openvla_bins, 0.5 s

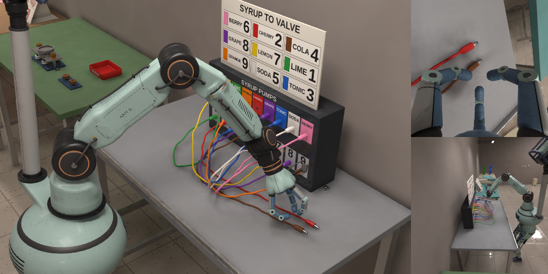R 269 235 1611, 42 89 14, -25 27 -93, 30, tips 0 -23 133, 20 12 133, -20 11 133. Base. Camera 1101, 0 -85 -52

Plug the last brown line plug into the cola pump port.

128 138 134 128 128 128 54 128 128 128 128 128 128 128 128 128 128 128 128
